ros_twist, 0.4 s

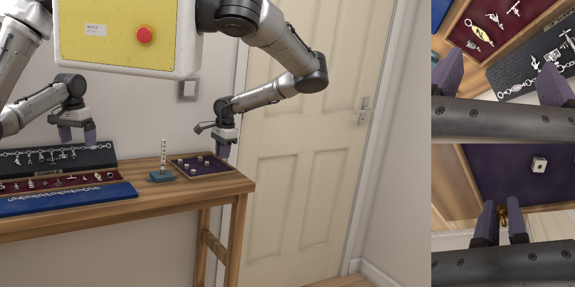R 447 -165 67, 0 0 -100, 74 68 0, 15. L 202 257 133, 2 -11 -99, 28 96 -10, 94. Base. Camera -922 -379 567, 93 16 -32, 20 -98 8

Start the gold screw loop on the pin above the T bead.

right_twist: {linear: {x: -0.098, y: 0.114, z: 0.105}, angular: {x: 0.00, y: 0.01, z: 0.67}}
right_gripper: {position: 0.009}
left_twist: {linear: {x: 0.000, y: 0.000, z: 0.000}, angular: {x: 0.00, y: 0.00, z: 0.00}}
left_gripper: {position: 0.094}
cmd_vel: {linear: {x: 0.000, y: 0.000}, angular: {z: 0.000}}
